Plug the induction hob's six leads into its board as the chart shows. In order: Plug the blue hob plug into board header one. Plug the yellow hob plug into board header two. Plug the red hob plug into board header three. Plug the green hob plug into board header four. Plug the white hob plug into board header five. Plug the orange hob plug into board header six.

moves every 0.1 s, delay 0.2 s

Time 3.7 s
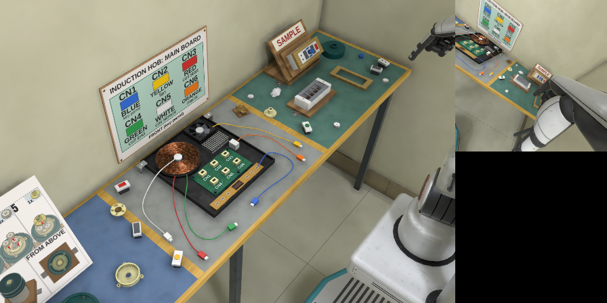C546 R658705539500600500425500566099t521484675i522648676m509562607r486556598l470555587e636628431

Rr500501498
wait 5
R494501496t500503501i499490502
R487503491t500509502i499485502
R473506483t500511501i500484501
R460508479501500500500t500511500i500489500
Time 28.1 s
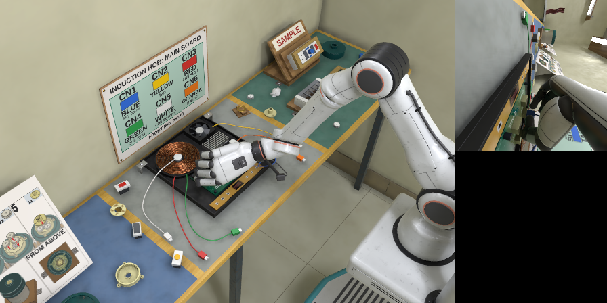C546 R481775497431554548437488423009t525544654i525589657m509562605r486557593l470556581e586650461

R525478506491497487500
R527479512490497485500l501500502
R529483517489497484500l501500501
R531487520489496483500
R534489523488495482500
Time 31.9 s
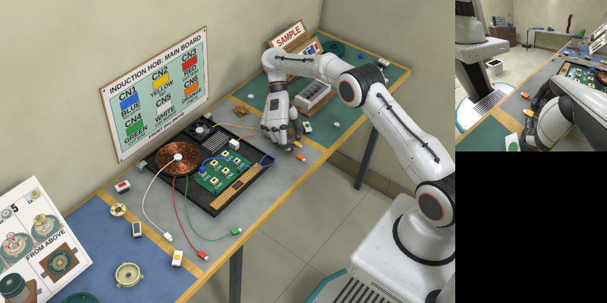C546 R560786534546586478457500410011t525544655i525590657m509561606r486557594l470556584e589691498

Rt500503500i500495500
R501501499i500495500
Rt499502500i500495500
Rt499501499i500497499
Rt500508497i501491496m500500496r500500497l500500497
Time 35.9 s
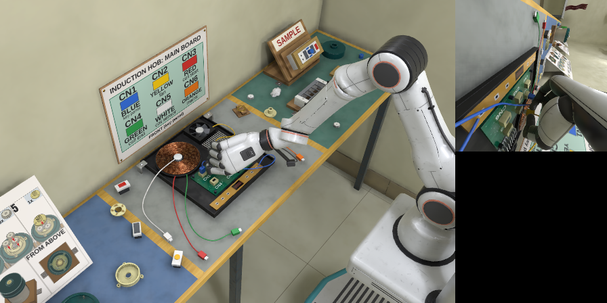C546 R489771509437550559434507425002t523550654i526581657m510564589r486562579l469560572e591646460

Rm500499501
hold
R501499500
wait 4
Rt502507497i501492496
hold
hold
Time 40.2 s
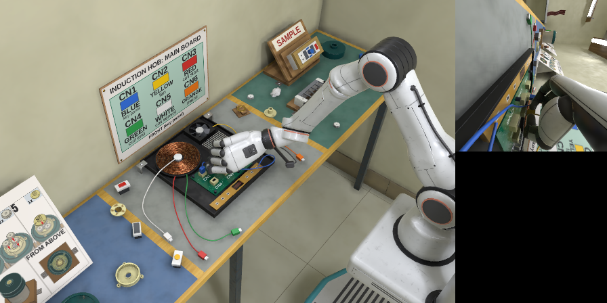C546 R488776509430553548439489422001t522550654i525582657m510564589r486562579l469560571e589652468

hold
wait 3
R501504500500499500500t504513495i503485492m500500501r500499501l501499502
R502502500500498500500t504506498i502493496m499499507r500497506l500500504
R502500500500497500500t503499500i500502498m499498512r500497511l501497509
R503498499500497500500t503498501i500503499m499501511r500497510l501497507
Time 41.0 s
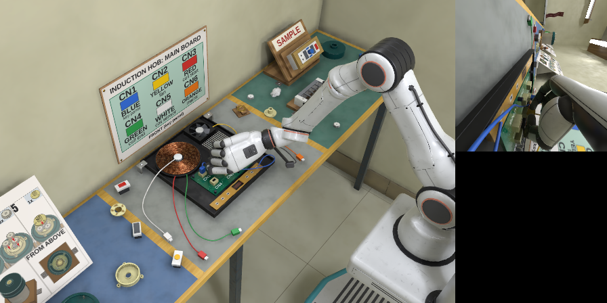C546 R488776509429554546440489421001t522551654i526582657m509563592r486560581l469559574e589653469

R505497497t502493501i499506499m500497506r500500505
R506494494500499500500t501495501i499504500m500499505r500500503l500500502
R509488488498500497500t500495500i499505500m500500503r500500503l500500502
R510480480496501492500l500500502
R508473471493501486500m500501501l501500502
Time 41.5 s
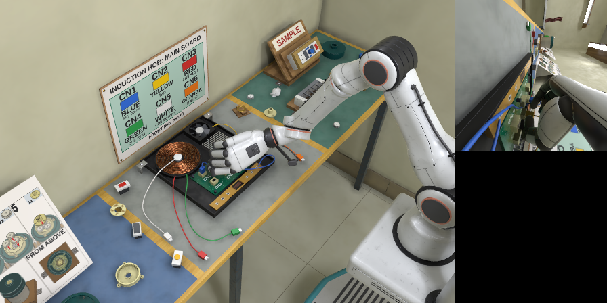C546 R490775507428555543442488419009t525545655i525589656m509561604r486558592l469557581e590652469

R503471465491501483500t500498500i500501500
R499474463490501482500t499493500i499506500l501499501
R497479461490501482500t498488503i498511503l500499501
R495484463491501483500t496486512i497515513
R494487464491500484500t497487518i498512519
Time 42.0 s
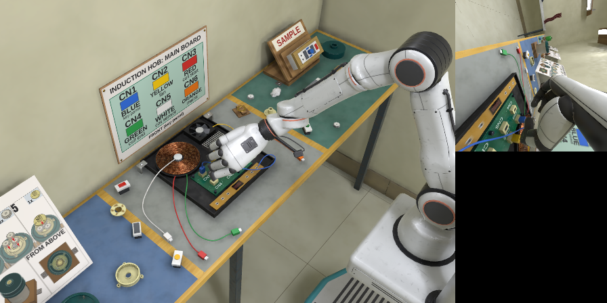C546 R493763489447577535438493421019t524538655i524595657m509562605r486557593l470556584e599639452

R494490463490500484500t502489516i500508514
R494492462490500484500t502494508i500504506
R493494460490501483500t501498503i500504502
R492496457489501482500
R491500453488501481500t500498501
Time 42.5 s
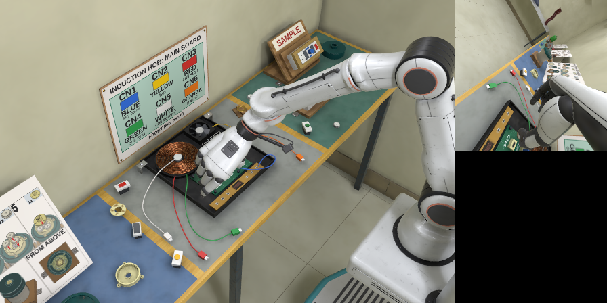C546 R491759468474594521437500423046t523520676i522613677m509562605r486557593l469555584e599637443

R490505450487502480500t499498500
R489513450486502479500t499498500
R490520453486503480500t499499500
R492526463489503484500
R495526474492502490500
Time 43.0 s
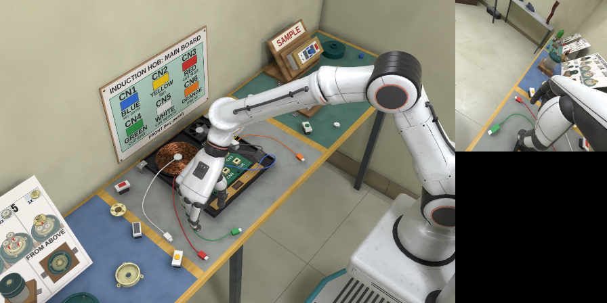C546 R487764439515599498436508424049t522518676i522615678m509562605r486557593l469555584e580647441

R499520486495501496500
R500512495
R501504500499501501500
hold
hold
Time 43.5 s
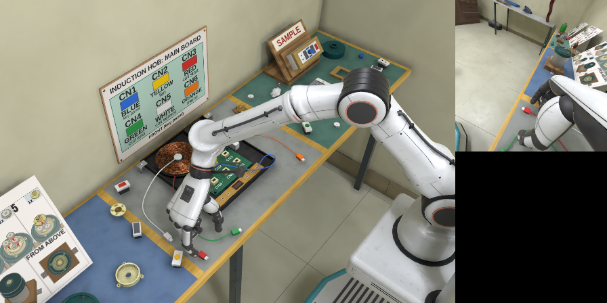C546 R485773431525596491435509424050t521518676i522615678m509562605r486557593l469555584e572654442

hold
R501499500
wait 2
R500506500
R499512500
R500515499
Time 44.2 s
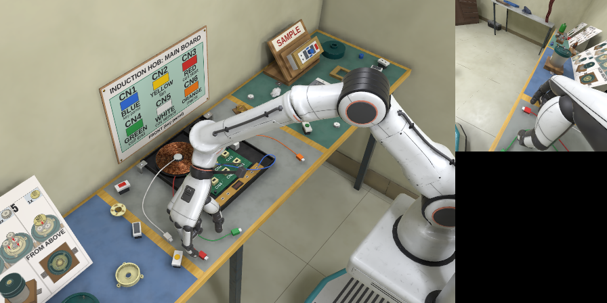C546 R485774431524597490435509425050t521518676i522615678m509562605r486557593l469555584e571655442

R501512500
R506507505
R509501510
R512499513
R511499511
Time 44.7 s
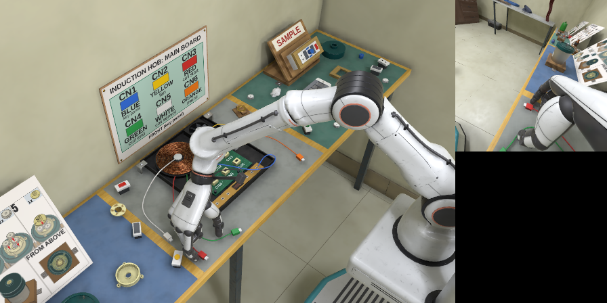C546 R487780433524597490435509425050t521518676i522616678m509562605r486557593l469555584e570656443

R507498507
R503495502
R501489499
R500483498
R500487499
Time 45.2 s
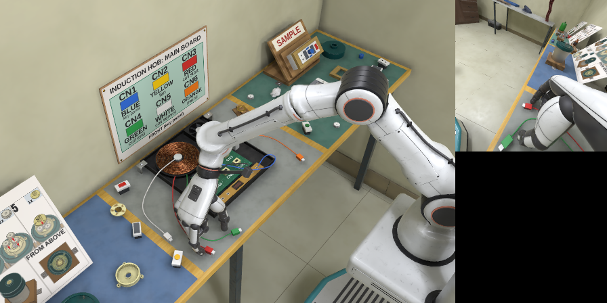C546 R489778436524597490435509425050t521518676i522615678m509562605r486557593l469555584e572655444

hold
hold
hold
R499496499498499499500t500502500i500497499
R497494498496498498500t501506495i500491489
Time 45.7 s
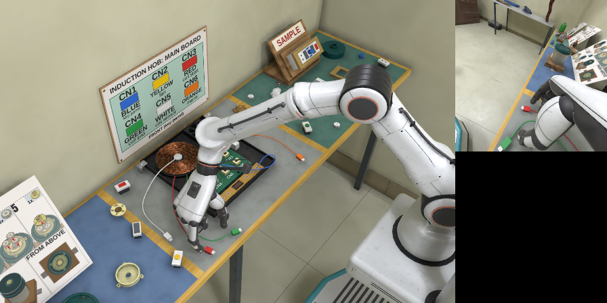C546 R489775436524597490435509425050t521518676i522615678m509562605r486557593l469555584e573654444

R491497496492496495500t501511486i502487479
R487503494488494492500t501509482i502490482
R485511494487493491500t499502492i501491492
R488517495488493491500t500503492i501490499
R494516497492496493500t502509495i501495500
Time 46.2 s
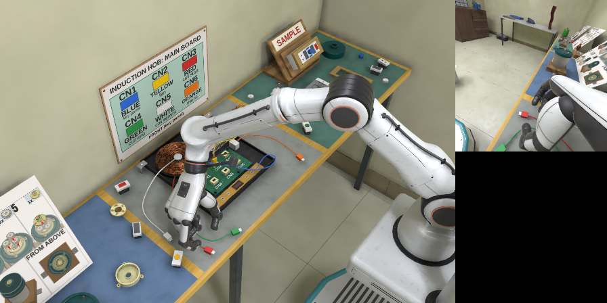C546 R484775433535591478443503418029t522529660i524598657m509562605r486557593l469555584e562667448

R498511498496498497500t502512495i501496499
R500504499498499499500
R501500500499500500500t499497500i500496499
Rt500500498i501492497m500500497r500500498l501500498
R501499500t501502500i500500501m500500501r500500501l501500500
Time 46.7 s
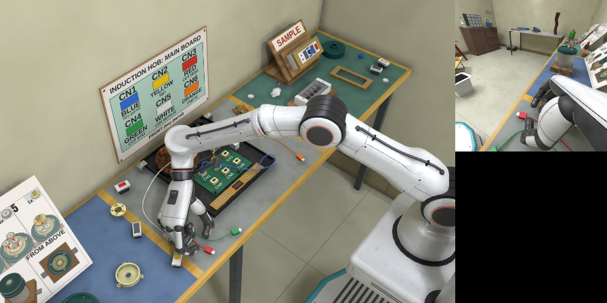C546 R482780431543586473447500415015t524540655i525591656m509562605r486557593l469555584e556679450

Rt501505499i500498500m500500501r499500500
Rt500503501i499503501r500500501
hold
hold
hold
R504501499
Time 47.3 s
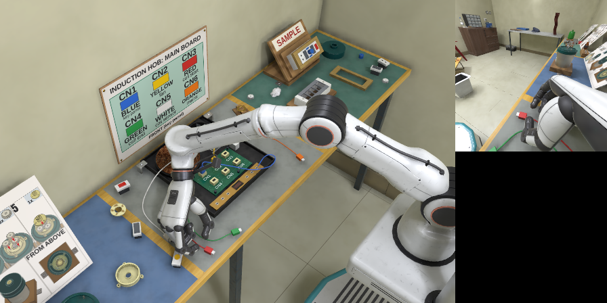C546 R482780431542587473446500416012t524543655i525590656m509562605r486557594l470555584e556679450

R507503497500501500500
R510507495
R510509494500501500500
R508510495500501500500
R506509497t500503500i500498500
R503506499t500505500i500495500
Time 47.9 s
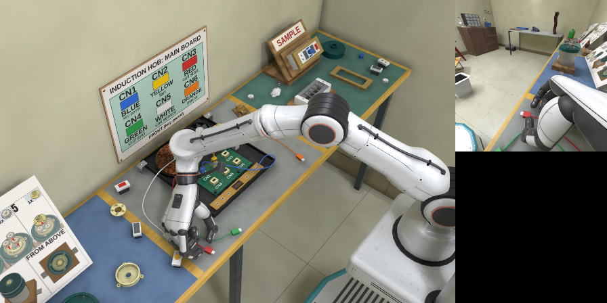C546 R486784429542586473445500416012t524543655i525590656m509562605r486557594l470555584e557677449

R502503500
R501501500t500503500i501495500
Rt500502500i501495500
Rt500502500i501495500
Rt499499500i500499500
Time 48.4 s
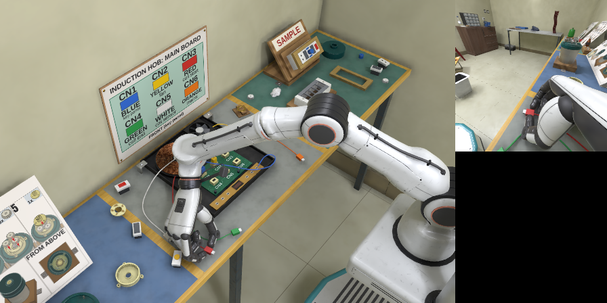C546 R486786429542586473445500417004t525548655i526585657m509562605r486557594l470555584e557677449

Rt500504498i501495498m500500499r500500498l500500499
Rt501511495i502490494m500500496r500500496l500500496
Rt501516493i502485492m500500495r500500496l501500496
Rm500500495r500500496l501501496
Rt501516493i503485492m500500495r500500496l501501496
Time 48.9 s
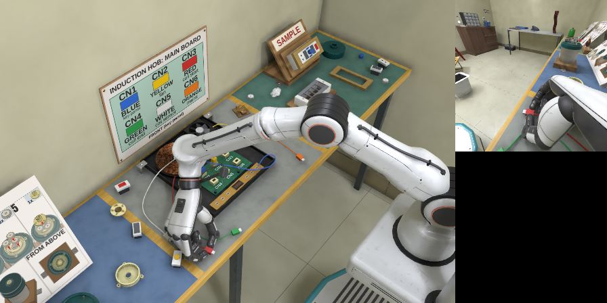C546 R486787429542586473445500417001t525549654i527581656m509562603r486557592l470555583e557678449

Rm500500496r500500496
R501499500m500500496r500501496l500501497
R502494501m500500496r499501496l500501497
R502487503501500501500t501514494i502486493m500500496r499501496l500501497
R504475509503500505500t501509496i501490495m500500496r499501496l500501497
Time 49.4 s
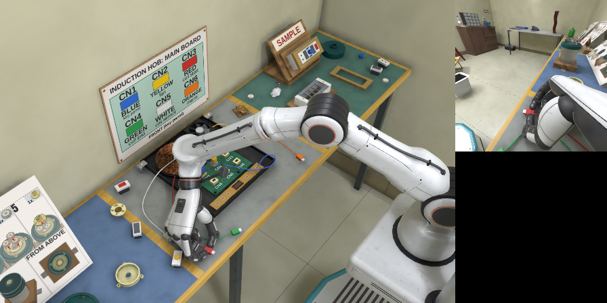C546 R486786429542586473445500417001t525549654i526581656m509562595r486558584l470557576e557677449

R506466516505501509500t500507498i501492497m500501496
R509462526508502515500r500502498l500501498
R511464534511502519500t501510496i502490495m500502499r500502499l500501499
R513469542513502522500t501512495i502489494r500502499
R514476546514502523500t502514494i503487493
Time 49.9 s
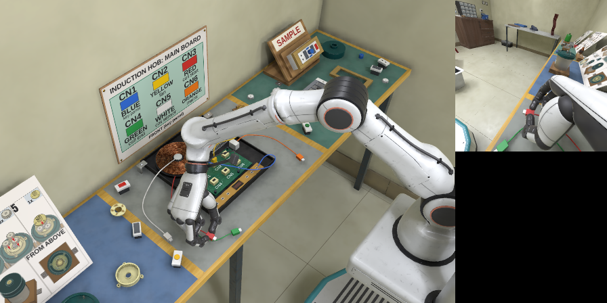C546 R488772438526595481443498418002t525549654i526581657m509563589r486559580l469559572e572657449

R515481550515503523500t502515493i503485492
R515486549515503522500t502516493i503485491
R514491549516503522500
R513494546515503521500
R512497544514503519500
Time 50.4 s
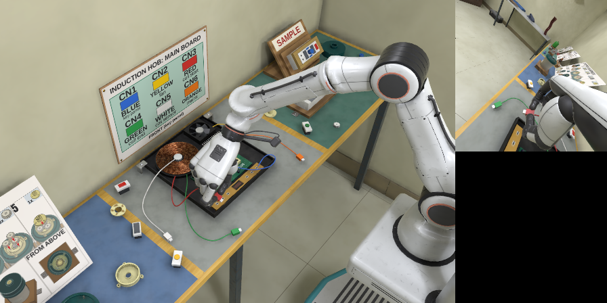C546 R493762465483598506440494420002t525550654i526581657m509564589r486561579l469559572e595640448

R511499542513503518500
R510502541513503518500
R508504540513504517500
R507507541514504517500
R507510541514504518500
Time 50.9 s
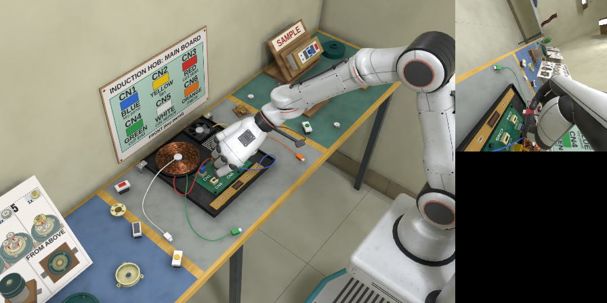C546 R497760490451582530438491422002t525550654i526581657m509564589r486561579l469559572e603637451

R505515542514504518500
R503519542513504517500
R500520534510503512500
R498519525506502507500
R496512514
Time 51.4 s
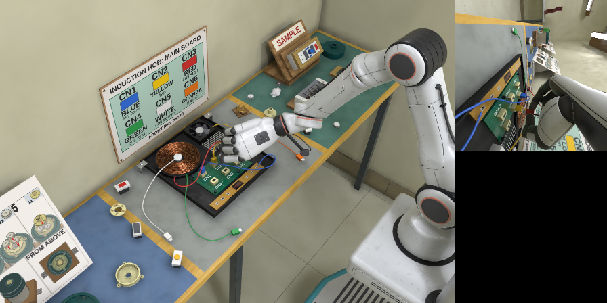C546 R498765511434557549435490425002t525550654i526581657m509564589r486561579l469559572e599644462

R497507505501500501500
R499502501501500501500
Rt502512495i502488493r499501500
Rt502507497i501492496m500500499r499501499
Rt501506497i500493496
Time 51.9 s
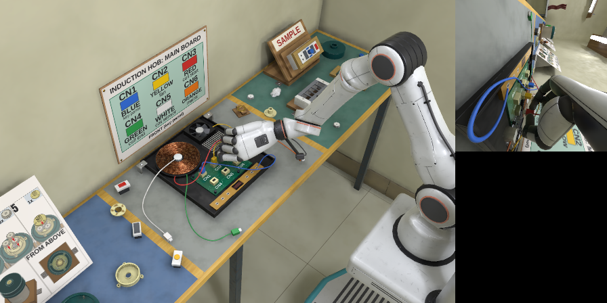C546 R497771519431549553435489425002t525550654i526581657m509564589r486561579l469559572e595650470

Rt501506498
Rt501506498i501494497
Rt501505498m500500501
Ri501495497
hold
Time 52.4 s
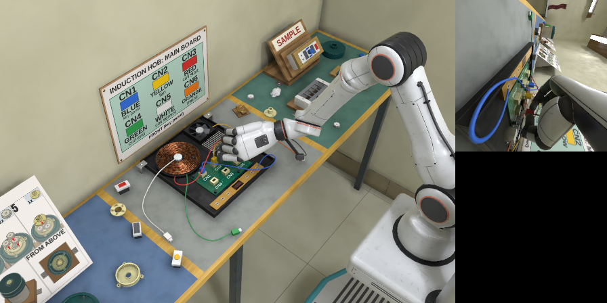C546 R497771519431549553435489425002t525549654i526581656m509564588r485561579l469559572e595650470

Rt500505498
hold
Ri501495498r500501500
hold
hold
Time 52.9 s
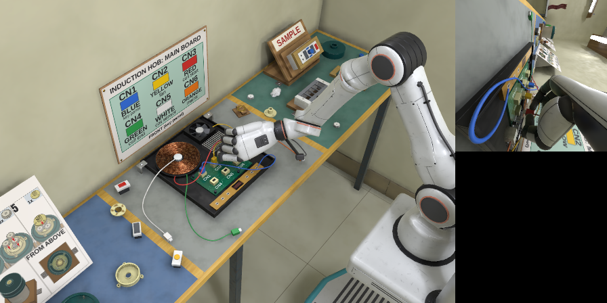C546 R497771519431549553435489425002t525549654i526581656m509564589r485561579l469559572e595650470

R501501499502500499500
R501503499503499499500
R501503499
R501502500
R501501500499500500500
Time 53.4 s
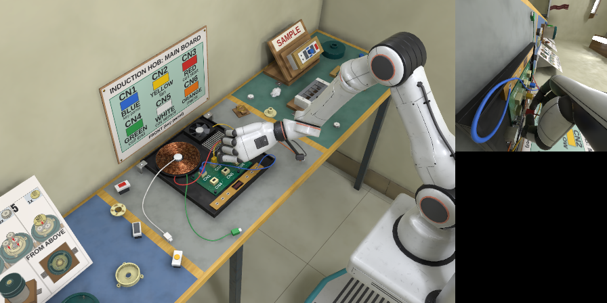C546 R497772519431548554435492424002t525549654i526581656m509564589r485562579l469559572e594651471

R501501500
R501501500499500500500
R501501500498500501500
R501501500i501494497
Rt501506498i501493497
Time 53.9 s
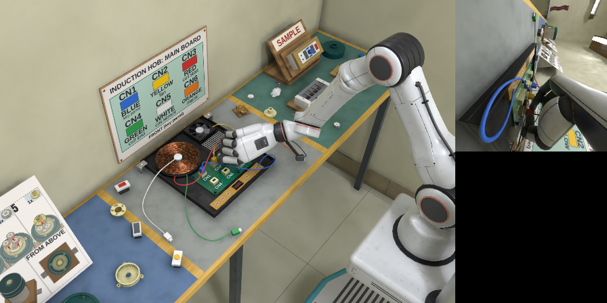C546 R497773519431549553435491424002t525549654i526582656m509564589r485562579l469559572e594652471

R501502500499499500500t502508497i502492496
R501503500498499500500t502509496i502491495
R501503501t502510496i502489494
Rt503511496i502488494
hold
